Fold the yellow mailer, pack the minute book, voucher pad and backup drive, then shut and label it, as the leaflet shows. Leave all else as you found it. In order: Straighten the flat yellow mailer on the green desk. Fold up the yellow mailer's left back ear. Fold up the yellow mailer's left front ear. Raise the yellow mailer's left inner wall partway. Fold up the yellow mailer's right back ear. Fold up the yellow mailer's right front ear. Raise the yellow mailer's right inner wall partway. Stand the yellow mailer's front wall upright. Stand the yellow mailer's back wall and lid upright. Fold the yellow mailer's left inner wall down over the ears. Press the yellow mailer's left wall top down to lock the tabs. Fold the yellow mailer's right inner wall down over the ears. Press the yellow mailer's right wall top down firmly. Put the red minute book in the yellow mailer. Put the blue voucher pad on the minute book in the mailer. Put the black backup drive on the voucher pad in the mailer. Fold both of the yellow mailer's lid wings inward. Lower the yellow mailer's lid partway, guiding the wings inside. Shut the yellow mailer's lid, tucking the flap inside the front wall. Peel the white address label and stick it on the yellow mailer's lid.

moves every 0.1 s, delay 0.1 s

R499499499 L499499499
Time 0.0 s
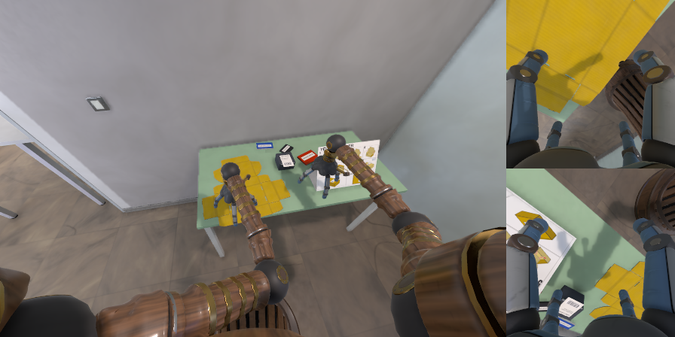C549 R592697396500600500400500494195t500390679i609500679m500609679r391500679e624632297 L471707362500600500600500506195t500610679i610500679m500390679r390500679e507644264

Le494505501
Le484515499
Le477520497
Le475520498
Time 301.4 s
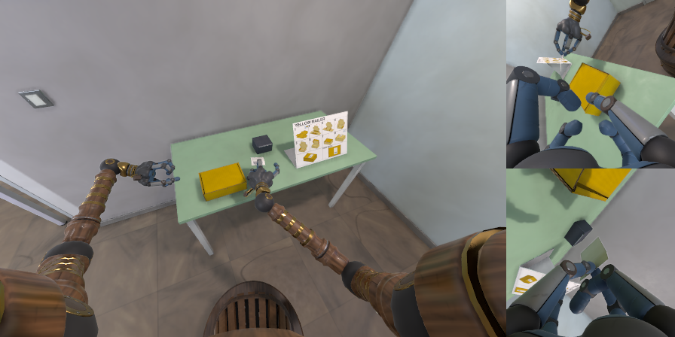C549 R503672402494527596499404527000t500499675i474500614m500513673r405500679e586669268 L398670380593536504501510401015t500500678i534500632m500466632r466500632e360636276

R464503492494493498500 L510502506512508502500
R457503490492491498500e484498519 L511502508514509502500
R455503490492490499500e485496524 L513502508515510502500
R454502490492490499500e485494528 L513502508515510503500
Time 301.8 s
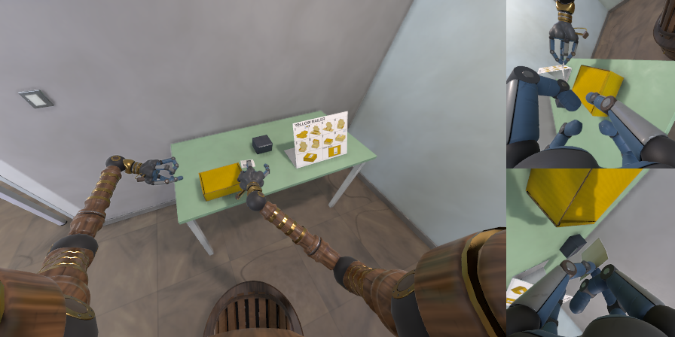C549 R488674399486535592493407535000t500499675i474500614m500513673r405500679e580669273 L401672383593538500490526404015t500500678i534500632m500466632r466500632e362635282

R454502489492491499500e485491532 L513502507515510503500
R456502490493491499500 L512502507516510503500
R460502491493491499500 L512502508516510503500
R471501493495493499500 L512502508515510503500
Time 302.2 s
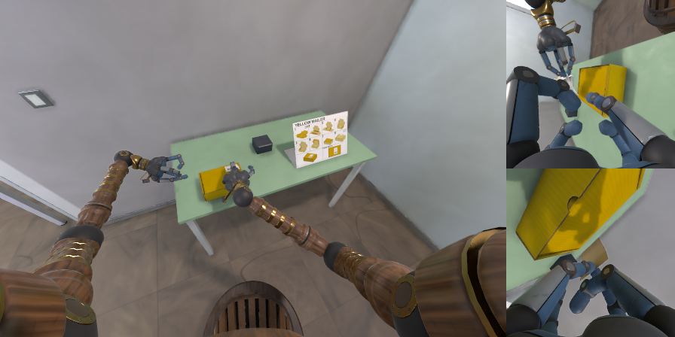C549 R467675395475546585486411544000t500499675i474500614m500513673r405500679e574666285 L406673386591542495474547416015t500500678i534500632m500466632r466500632e365632288

R482500495497495499500 L513503507515510503500
R493499498 L513502507515509502500
R499499498 L513501507515509502500e504492514
L513502507515510503500e505491514
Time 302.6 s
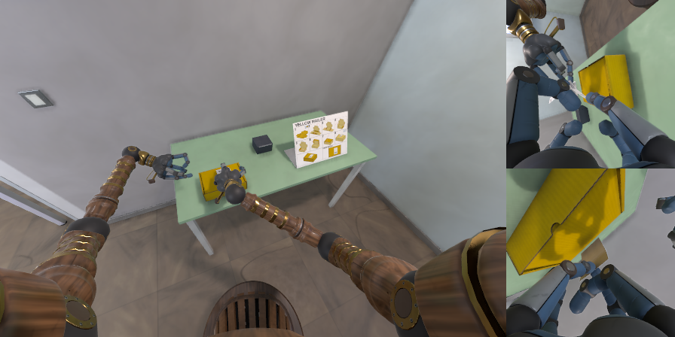C549 R457676393470551580481414548000t500499675i474500614m500513673r405500679e570663292 L411675390588546492460564434015t500500678i534500632m500466632r466500632e368631293

R501499499 L512502507515510503500
L512503507515510503500
L512502507515510503500
L512502507514509502500
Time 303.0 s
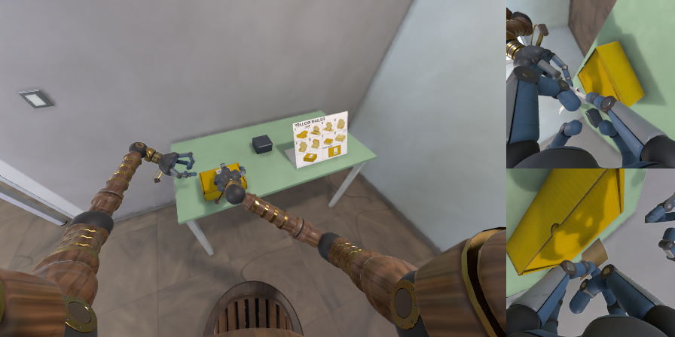C549 R457676393469551580482414548000t500499675i474500614m500513673r405500679e570663292 L416677394585552489449575457015t500500678i534500632m500466632r466500632e370629298

L512502506513508502500
L509501504510506502500
L506500502507504502500
L503499501
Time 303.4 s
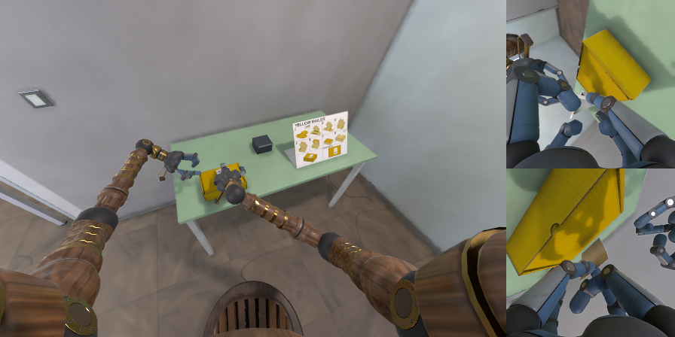C549 R457676393469551580482414548000t500499675i474500614m500513673r405500679e570663292 L420678397582556489443579479015t500500678i534500632m500466632r466500632e372628300

hold
L501499499500500500500
hold
R502500499
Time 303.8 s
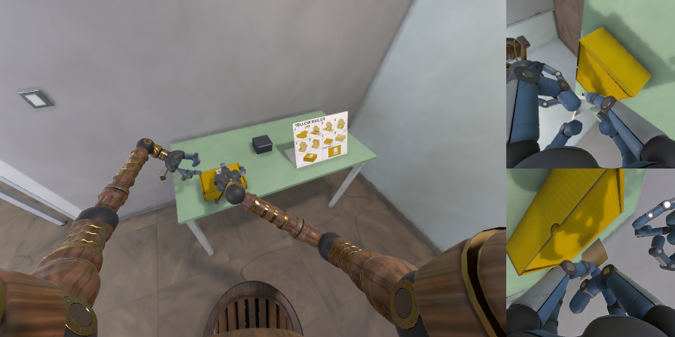C549 R457676393469551580482414548000t500499675i474500614m500513673r405500679e570663292 L421678397581557489442579482015t500500678i534500632m500466632r466500632e372628301

R505502498499500499500
R507505496497500497500e503497505
R506509496497500497500e502497506
R505513497496500498500e500498504
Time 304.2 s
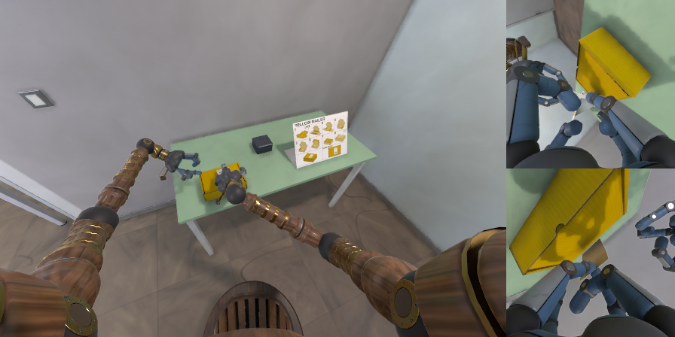C549 R458678392470554579480416550000t500499675i474500614m500513673r405500679e571663292 L421678397581557489442579482015t500500678i534500632m500466632r466500632e372628301

R503514497494501498500e498497506
R502512497493500497500
R501510497491500496500 L502499499
R502509498490500496500 L504500500
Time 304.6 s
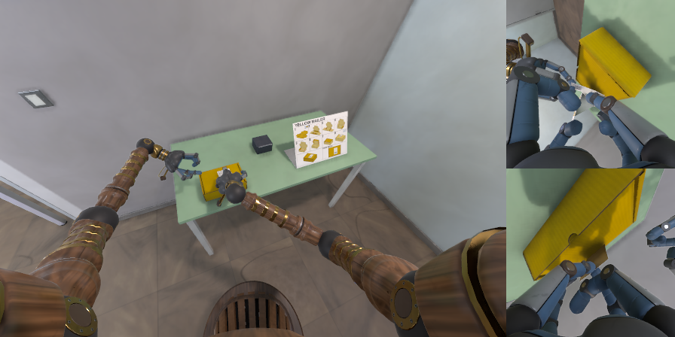C549 R459684391473561575477421556000t500499675i474500614m500513673r405500679e571662294 L421678397581557489442579482015t500500678i534500632m500466632r466500632e372628301

R501506499490500497500 L510503502
R501503501491500497500 L516505504
R501501501491500497500 L519506506500501500500
R501499500491500497500 L519507506e511496513
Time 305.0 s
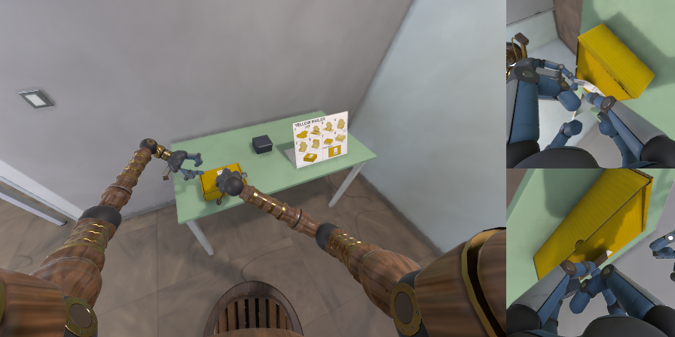C549 R460688391476572565473431567000t500499675i474500614m500513673r405500679e569659300 L425680399581557489442579482015t500500678i534500632m500466632r466500632e374629302

R500500500492500497500 L519507506e510496512
R500500501492500497500 L517506505501500500500
R500500500493500498500 L516504504501501500500
R501500500495500498500 L512504503
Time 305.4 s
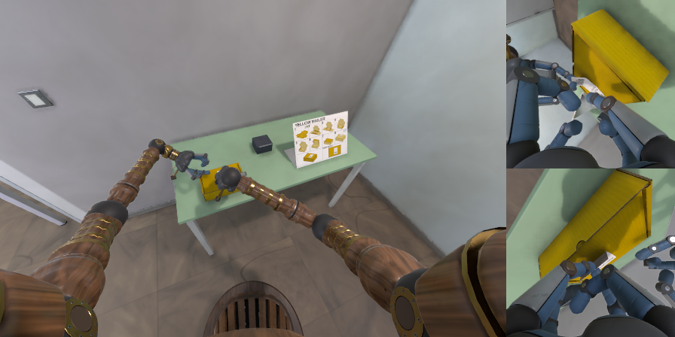C549 R460688391480581555470441575000t500499675i474500614m500513673r405500679e565654307 L432683401581557488442580483015t500500678i534500632m500466632r466500632e378628306

R501499499497500499500 L508501501
R501499499 L503499499
hold
hold
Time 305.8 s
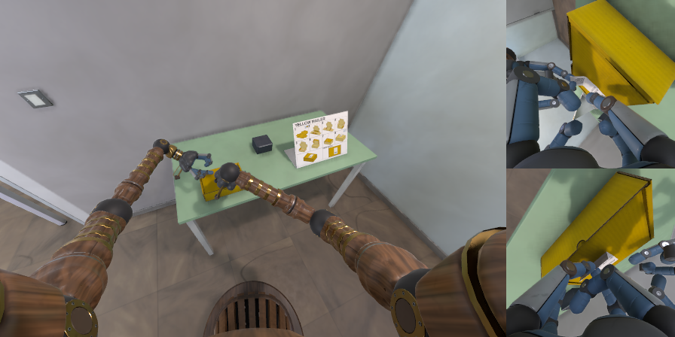C549 R460689391481584551469446578000t500499675i474500614m500513673r405500679e564652309 L435685402581557487442580483015t500500678i534500632m500466632r466500632e380628307

L508501500
L517503500
L525505500
L529505500
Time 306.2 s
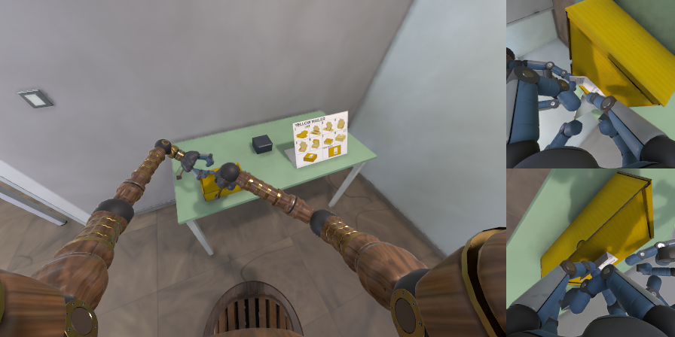C549 R460689391481584551469445578000t500499675i474500614m500513673r405500679e564652310 L439686403581557488442580483015t500500678i534500632m500466632r466500632e382629308

L529506501
L526506501e512500507
L521507500
L514507499
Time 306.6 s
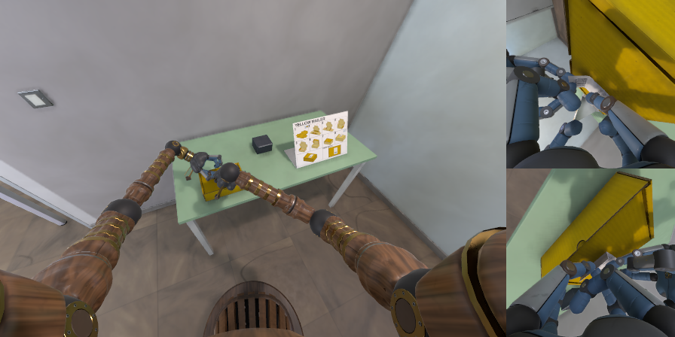C549 R459689391481584551469445578000t500499675i474500614m500513673r405500679e564652309 L450689404581557487442580483015t500500678i534500632m500466632r466500632e386631309

L507507498
L503507498
L501506499t500499500
L502506499t500500501
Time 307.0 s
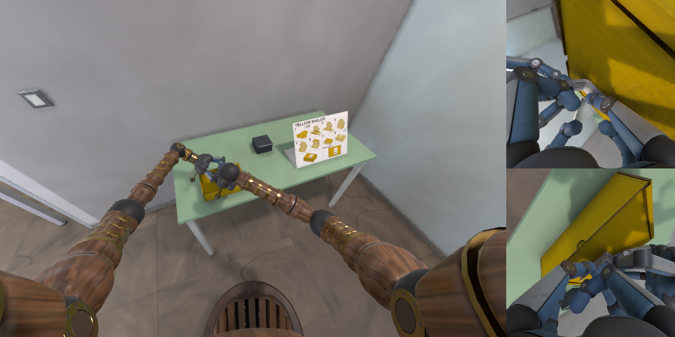C549 R459689391481584551469445578000t500499675i474500614m500513673r405500679e564652310 L454692404581557488442580483012t500498677i534500632m500466632r466500632e388632310

Lt500503502
Lt500507504
Lt500507504
Lt500509505
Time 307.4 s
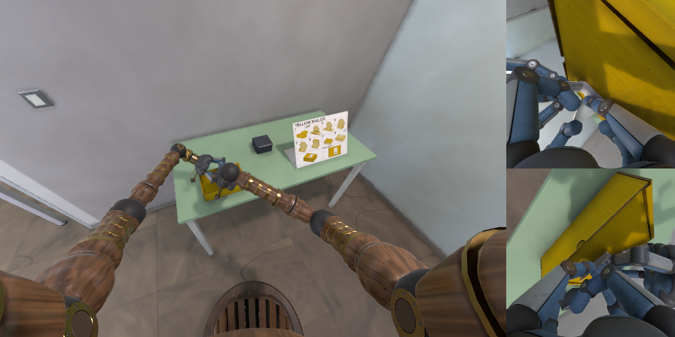C549 R459689391481584551469445578000t500499675i474500614m500513673r405500679e564652310 L454693404581557488442580483008t500493675i534500632m500466632r466500632e389632310

Rt500490506m500505500 Lt500510505
Rt500480508m500507500 Lt500511506
Rt500483506m500507500 Lt500512507
Rt500487503m500507500 Lt500513507
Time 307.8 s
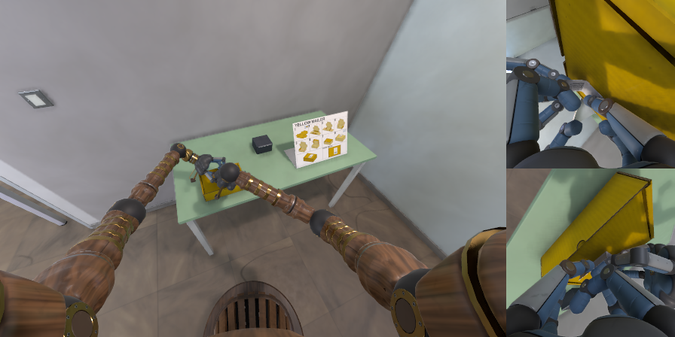C549 R459689391481584551469445578004t500492679i474500614m500515673r405500679e564652310 L454693404581557488442579484009t500495676i534500632m500466632r466500632e389632310

Rt500487502m500507500 Lt500511506
Rt500487502 Lt500511505
Rt500486502 Lt500513506
Rt500480505m500501500
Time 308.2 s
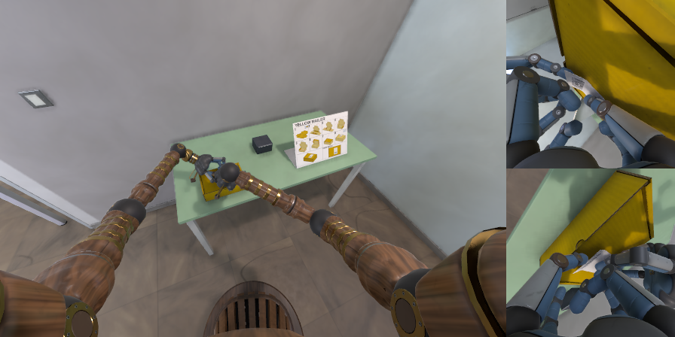C549 R459689392481584552469445578026t500478682i474500614m500524673r405500679e564652310 L454693404581557488442580484009t500495676i534500632m500466632r466500632e389632310

Rt500476508 Lt500516508
Rt500485507 Lt500517508
Rt500491505 Lt500517508
Rt500492505 Lt500517508
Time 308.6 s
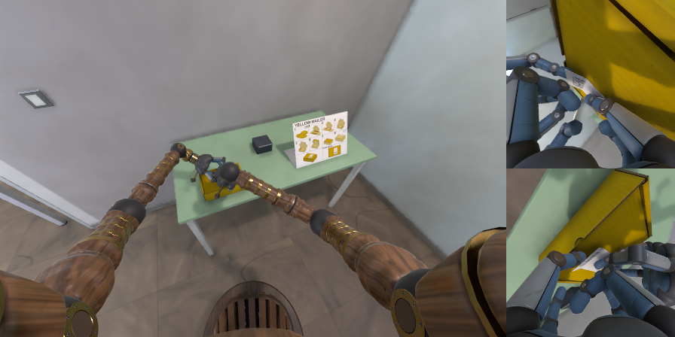C549 R459688392481583552470445577032t500474683i474500614m500525673r405500679e564652310 L454693404581557488442580484011t500497677i534500632m500466632r466500632e389632310

Rt500492505 Lt500518508
Rt500489505
Rt500481506 Lt500518508
Rt500476506
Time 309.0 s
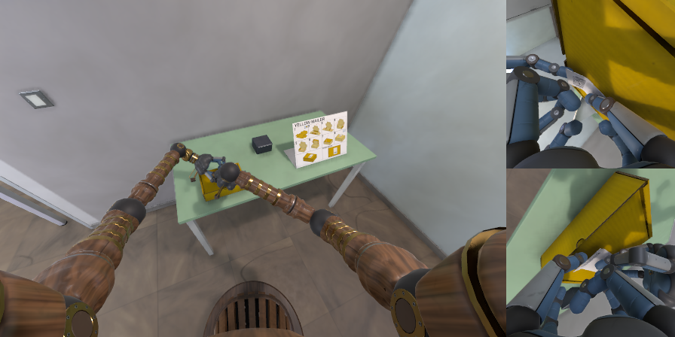C549 R459688392481584552469445578028t500477685i474500614m500525673r405500679e564652311 L454692405581557488442580484013t500498678i534500632m500466632r466500632e389632311

Rt500477505
Rt500482503
Rt500485501
Rt500485502
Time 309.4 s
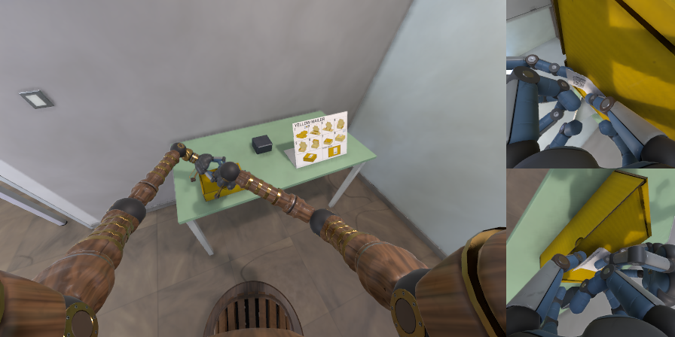C549 R459687392481583552470445578031t500475685i474500614m500525673r405500679e564652311 L454692405581557488441579484013t500499677i534500632m500466632r466500632e389632311

Rt500481504
Rt500478506
Rt500480507
Rt500485506
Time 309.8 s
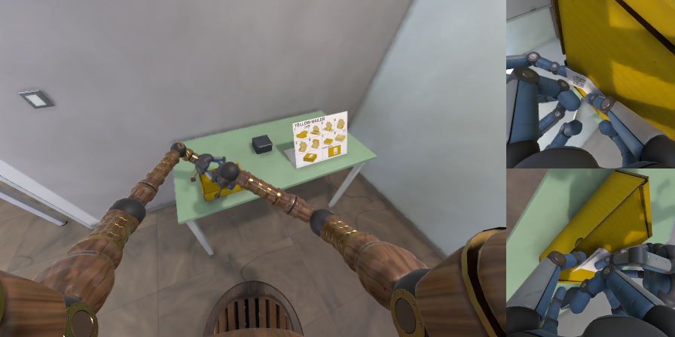C549 R459688392481583552470445578032t500473683i474500614m500525673r405500679e564652311 L454692405581557488441579484013t500498677i534500632m500466632r466500632e389632311

Rt500488505
Rt500487505
Rt500485505 Lt500518509
Rt500482506
Rt500479506 Lt500519509
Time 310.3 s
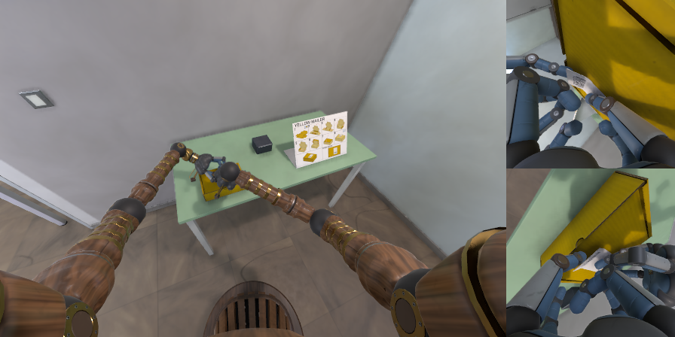C549 R459687392481584552469445578030t500475685i474500614m500525673r405500679e564652311 L454692405581557488441579484013t500499678i534500632m500466632r466500632e389632311

Rt500476505 Lt500520509
Rt500479504
Rt500483502 Lt500521509
Lt500522509
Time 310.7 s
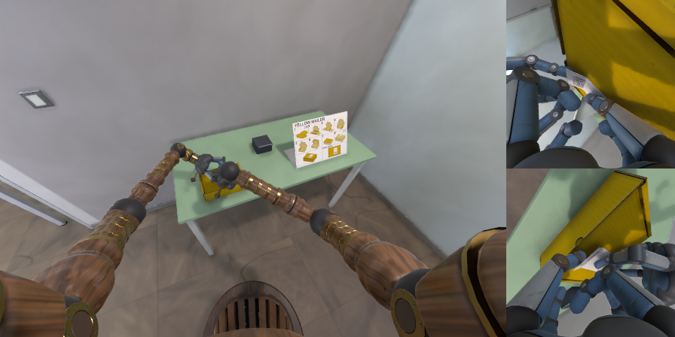C549 R459687392481584552469445578032t500473686i474500614m500525673r405500679e564652311 L454692405582557488442580484012t500498678i534500632m500466632r466500632e389632311

Rt500482503
Rt500480504
Rt500479506
Rt500484506 Lt500522509
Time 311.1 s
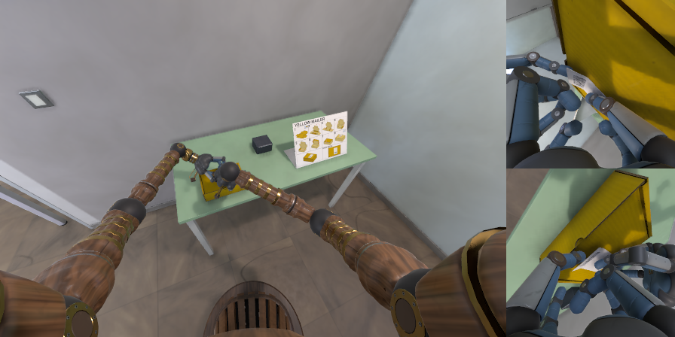C549 R459687392481583552470445578033t500472683i474500614m500525673r405500679e564652311 L454692405582557488442580484014t500499678i534500632m500466632r466500632e389632311

Rt500491505
Rt500493504
Rt500492504 Lt500520509
Rt500488505 Lt500519509
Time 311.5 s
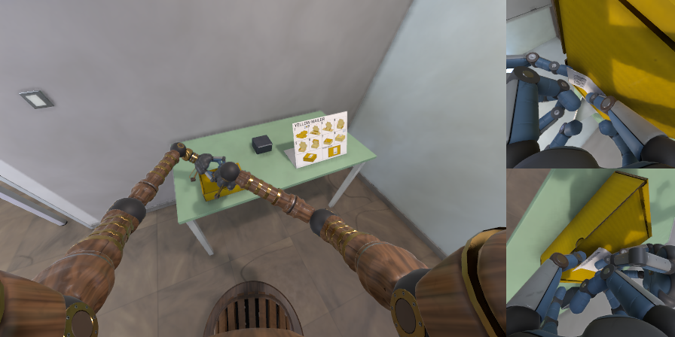C549 R459687392481584551469445578031t500475685i474500614m500525673r405500679e564652311 L454692405581557488442580484015t500500678i534500632m500466632r466500632e389632311

Rt500483505
Rt500479505 Lt500522509
Rt500478504 Lt500523509
Rt500481503
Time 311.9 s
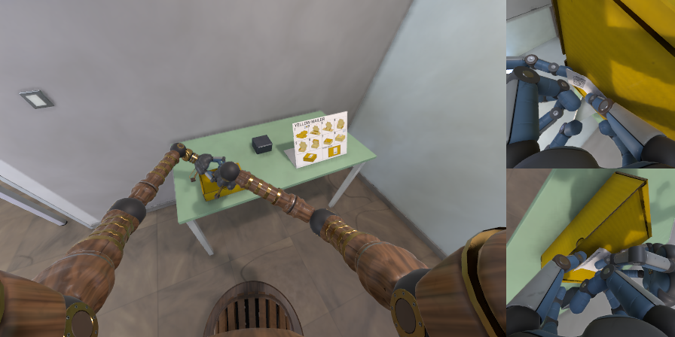C549 R459687392481584551469445578031t500475686i474500614m500525673r405500679e564652311 L454692405582557488442580484013t500499678i534500632m500466632r466500632e389632311

Rt500482503
Rt500480503 Lt500521509
Rt500478505 Lt500520509
Rt500477506
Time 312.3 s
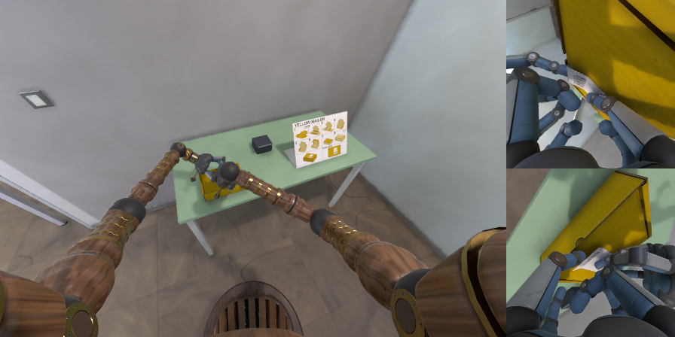C549 R459687392481584552469445578033t500473684i474500614m500525673r405500679e564652311 L454692405581557488442580484014t500500678i534500632m500466632r466500632e389632311

Rt500483506 Lt500522509
Rt500488505
Rt500490505
hold
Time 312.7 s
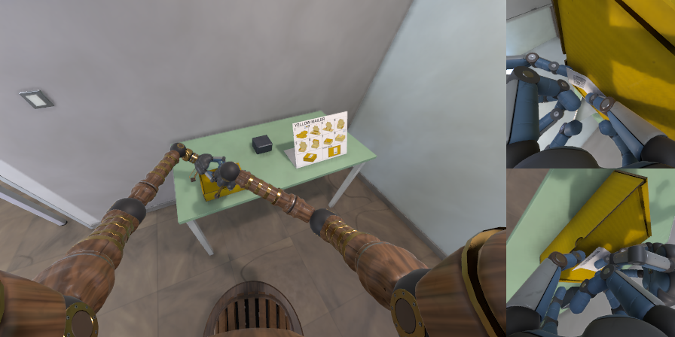C549 R459687392481584552470445578033t500473685i474500614m500525673r405500679e564652311 L454692405582557488442580484014t500500678i534500632m500466632r466500632e389632311

Rt500486505 Lt500520509
Rt500483505
R500504500t500479504
R500503500t500482503
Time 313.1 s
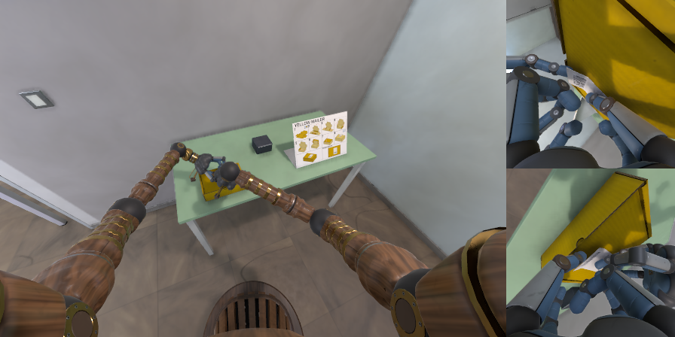C549 R459687392481584551469445578030t500475686i474500614m500525673r405500679e564652311 L454692405581557488442580484014t500499678i534500632m500466632r466500632e389632311

R501502499t500487501 Lt500522509
R501500498t500485501
R501498498 Lt500523510
R501496498t500489503
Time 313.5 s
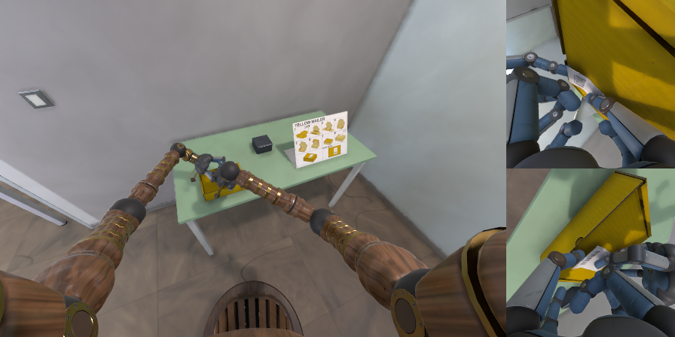C549 R459686392481584551469445578036t500469685i474500614m500525673r405500679e564652311 L454692405582556488442580484014t500499678i534500632m500466632r466500632e389632311

R502496497t500497503
R502495496t500509501
R502495496t500509501e503497503
R503493496t500514496m500499502 Lt500523510
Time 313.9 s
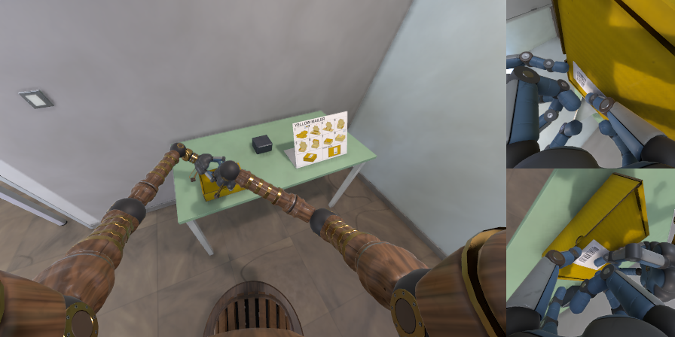C549 R460685390481584551469445578041t500464688i474500614m500525673r405500679e564652311 L454692405582556488442580484014t500499678i534500632m500466632r466500632e389632311

R503492495t500510495m500495501
R503490493t500505496m500494501
R505486491t500505496m500496501 Lt500525510
R509483489t500504496m500498502 Lt500524510
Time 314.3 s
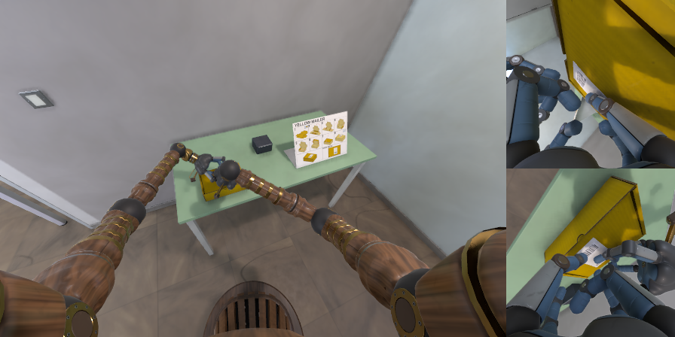C549 R460681388481584551469445578023t500478683i474500614m500521674r405500679e565651311 L454692405582556488442580484013t500499678i534500632m500466632r466500632e389632311

R518482491m500501503
R528484495m500502503
R541488501e527503491
R549491506e532503488 Lt500524510
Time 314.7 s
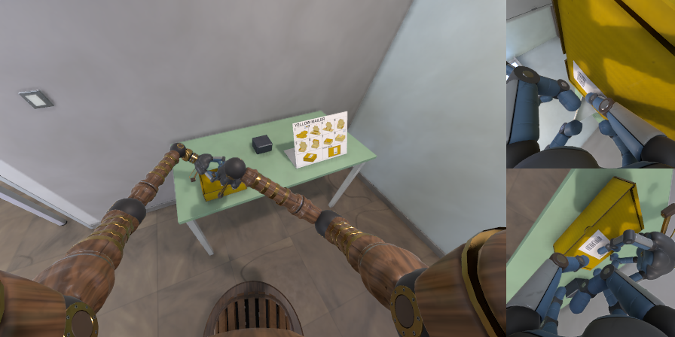C549 R468674385481584552469445578019t500483679i474500614m500521678r405500679e570653309 L454692405582556488443580484014t500500679i534500632m500466632r466500632e389632311

R552492508e531503485
R548493507e527503486
R537495505e520501490 Lt500525510
R524497504
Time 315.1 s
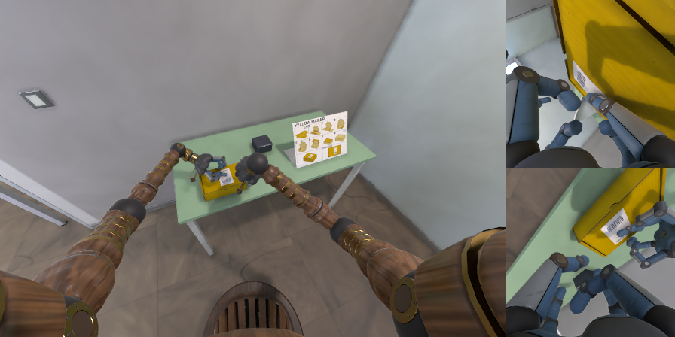C549 R488670387481583552469445578020t500483679i474500614m500522679r405500679e583655302 L454692405582556488442580484014t500500678i534500632m500466632r466500632e388632311

R511498502
hold
hold
Lt500524510
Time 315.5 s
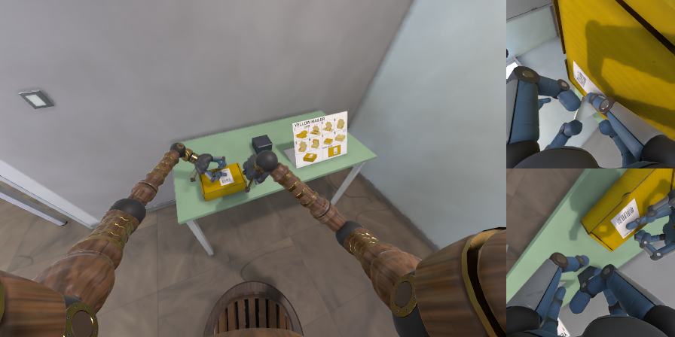C549 R495669388481584551469445578020t500483679i474500614m500522679r405500679e586655300 L454692405582556488442580484014t500500679i534500632m500466632r466500632e389632311

hold
hold
R500500501 Lt500525510
hold
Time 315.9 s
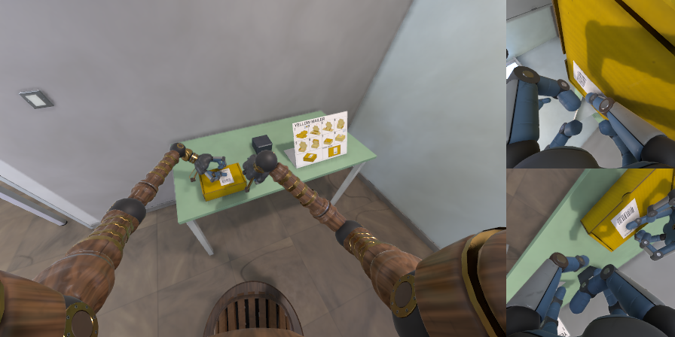C549 R495669389481584551469445578020t500483679i474500614m500522679r405500679e586655300 L454692405582556488442580484014t500500678i534500632m500466632r466500632e389632311

hold
R500500499 Lt500524510
hold
L500506497
L500503497t500525510
L500499497t500524510
L500494497
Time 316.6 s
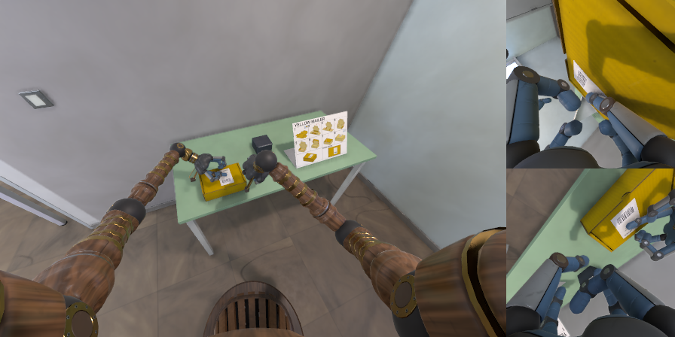C549 R495669389481584551469445578020t500483679i474500614m500522679r405500679e586655300 L454691405582556488442580484015t500501679i534500632m500466632r466500632e388632311

L501492498500499501500t500521508
L503492500502497500500t500517506
L505494504504493499500t500512504
L508498509506489498500
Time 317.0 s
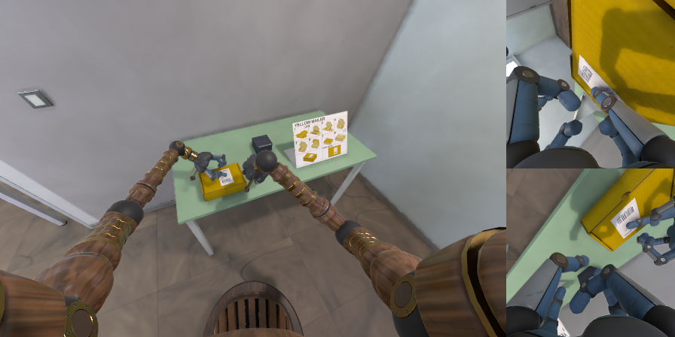C549 R495669388481584551469445578020t500483679i474500614m500522679r405500679e586655300 L454688405582557490442580484030t500515686i534500632m500466632r466500632e387633308

L511500512508487498500e498517481
L513501513509486498500t500503501e499519479
L513501512509486498500t500501500
L511502511508487498500t500498499
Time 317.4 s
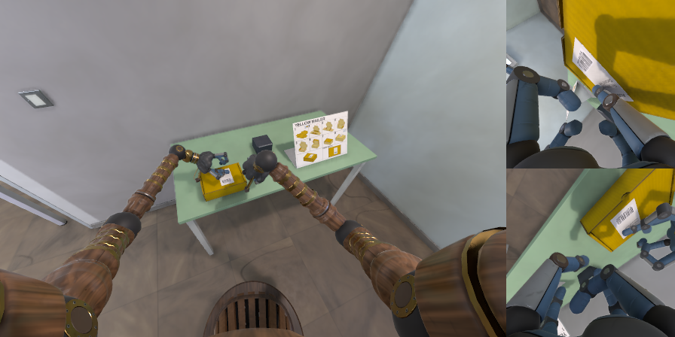C549 R495669388481584551469445578020t500483679i474500614m500522679r405500679e586654300 L459687411583554511448583482032t500518686i534500632m500466632r466500632e385640300

L509503509507489498500t500498499
L506504505505493498500t500494498
L502507501t500493497
L501508499t500493497
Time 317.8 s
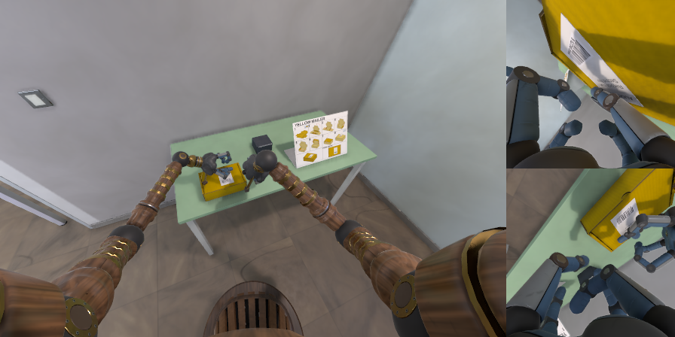C549 R495669388481584551469445578020t500483679i474500614m500522679r405500679e586654300 L462688415582550528453586483027t500513684i534500632m500466632r466500632e387647292

L501509499t500493497
L501508499t500495498
L501507499t500495498
L502505499
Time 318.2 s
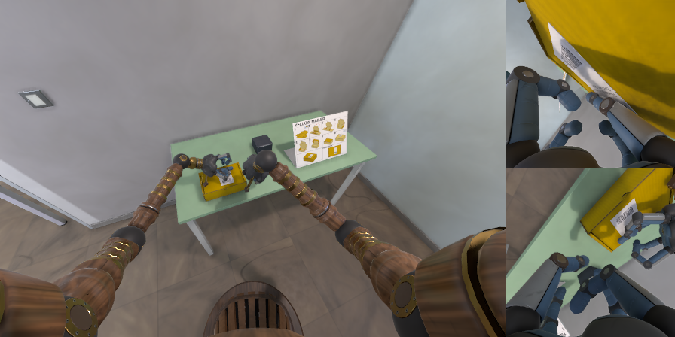C549 R495669389481584551469445578020t500483679i474500614m500522679r405500679e586654300 L462691416581550529453586483014t500500679i534500632m500466632r466500632e388648292

Lt500499499
Lt500504502
Lt500505502
L502501499t500502501
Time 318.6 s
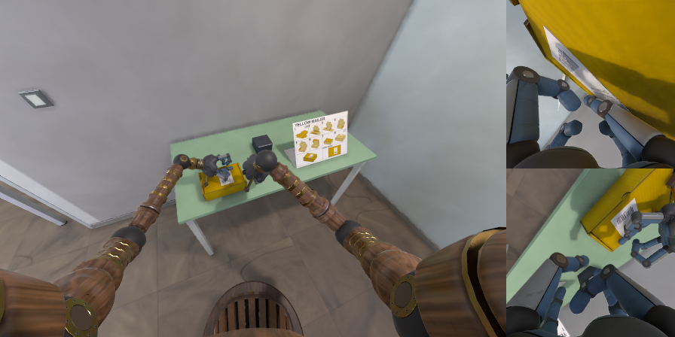C549 R495669389481584551469445578020t500483679i474500614m500522679r405500679e586654300 L462692416581551529452586483008t500494676i534500632m500466632r466500632e389648292

L502498499t500503501
L502493499t500505503
L502488498t500506503
L502485494
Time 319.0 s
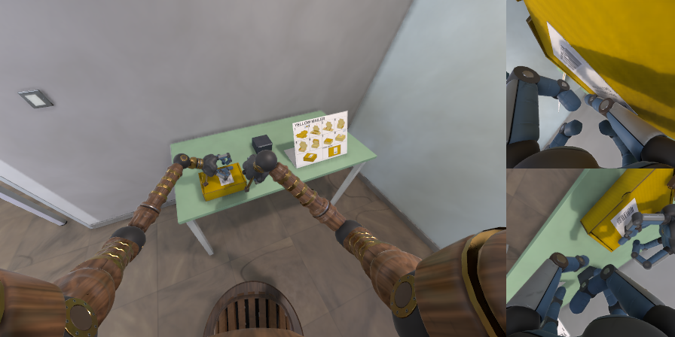C549 R495669389481584551469446578020t500483679i474500614m500522679r405500679e586654300 L462690416581551529452586483012t500498677i534500632m500466632r466500632e388648292

L505487484t500501500e496503490
L509491475t500499500e497508482
L511495470e500513478
L512498470
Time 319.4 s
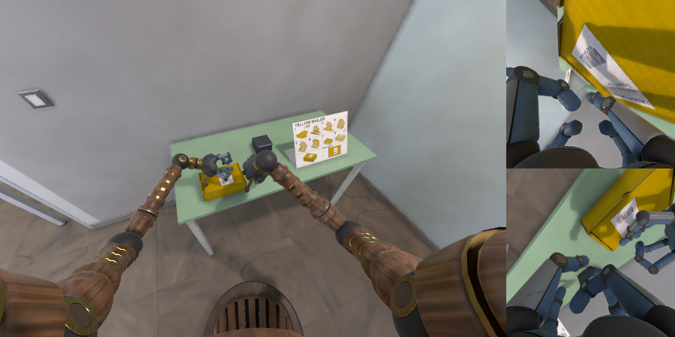C549 R495669388481584551469445578020t500483679i474500614m500522679r405500679e586655299 L464686410581550529453586483015t500501679i534500632m500466632r466500632e387651286

L510502473
L508506479
L505509487
L503510494
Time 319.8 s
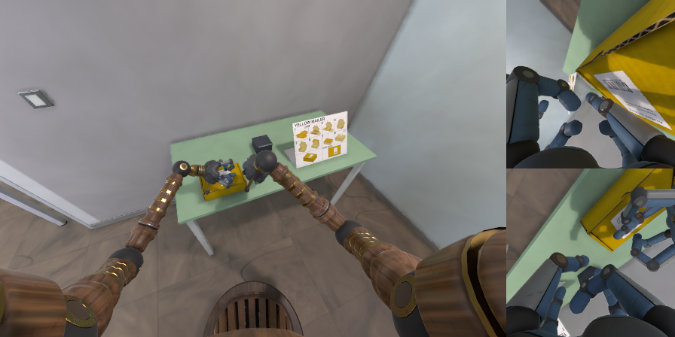C549 R495669389481584551469445578020t500483679i474500614m500522679r405500679e586655300 L468687399581550530453587483014t500500679i534500632m500466632r466500632e389658276

L501511498
L500510499
L500508499
L500505499
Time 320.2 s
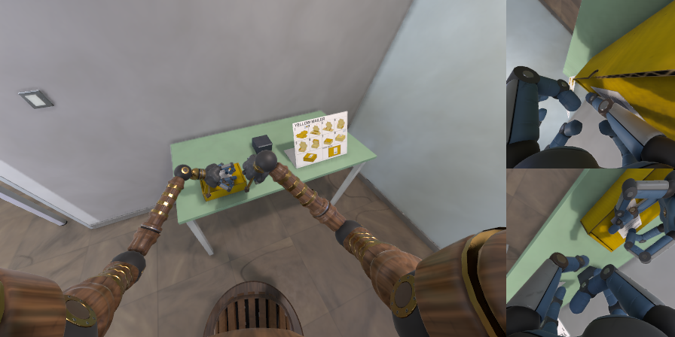C549 R495669389481584551469445578020t500483679i474500614m500522679r405500679e586655300 L469692398582550529453587483014t500500679i534500632m500466632r466500632e391659274

L501504499
L501503499t500502501
Lt500502501
hold
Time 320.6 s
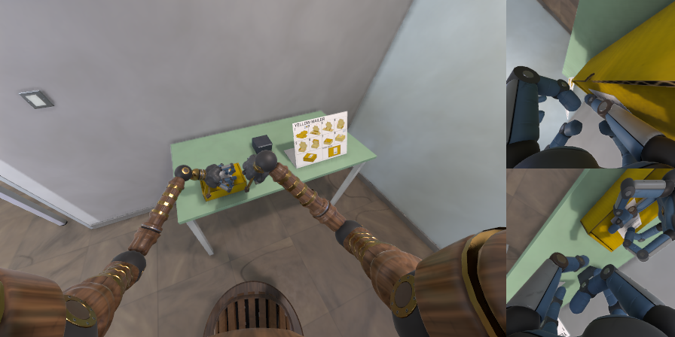C549 R495669389481584551469445578020t500483679i474500614m500522679r405500679e586655300 L468693398581551529452586483011t500497677i534500632m500466632r466500632e391659275

L501501499
L501499499t500503501
L501495499
L500490498t500504501
